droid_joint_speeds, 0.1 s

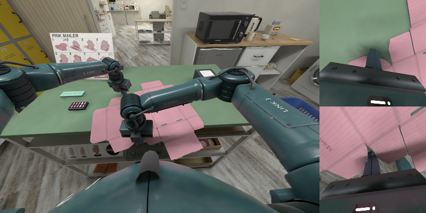R joints 86 5 -98 104 -96 83 104, 330 58 860, 0 0 -100, -8 -100 0, 0. L joints 93 24 -108 63 -87 64 19, 636 169 874, 24 -3 -97, -35 -94 -6, 0. Torso joints 357. Base. Head -4 45. Camera 110 -6 1287, 70 -5 -71, -7 -100 0

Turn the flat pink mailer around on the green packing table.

[0.02, 0.22, -0.03, 0.29, -0.03, -0.02, -0.27, 0.95, 0.04, 0.07, -0.02, 0.11, 0.12, 0.27, -0.02, 1.00, 0.000, 0.000, 0.000, 0.00, 0.00, 0.00]
